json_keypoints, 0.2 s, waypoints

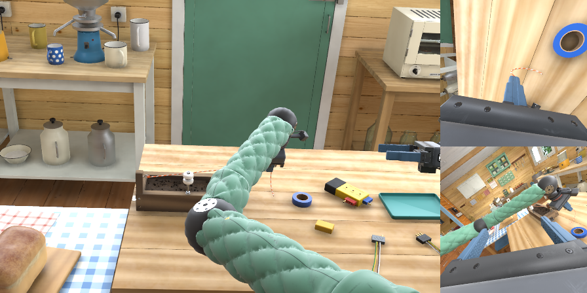R 566 -283 1109, 70 71 -7, 65 -68 -32, 110. L 945 -265 882, 33 -20 -92, -78 49 -39, 0. Camera -61 714 1672, 70 -54 -46, -59 -81 5
{"right": {"points": [481.8, -367.7, 1117.6, 523.6, -238.4, 1129.8, 608.7, -327.3, 1087.9]}, "left": {"points": [905.6, -240.7, 993.0, 937.5, -259.8, 878.5, 953.2, -269.6, 886.2]}}

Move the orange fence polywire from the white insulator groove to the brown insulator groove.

{"right": {"points": [481.4, -367.6, 1117.8, 523.2, -238.3, 1130.0, 608.3, -327.2, 1088.2]}, "left": {"points": [916.9, -236.7, 983.7, 950.8, -257.3, 870.0, 967.4, -265.9, 878.3]}}
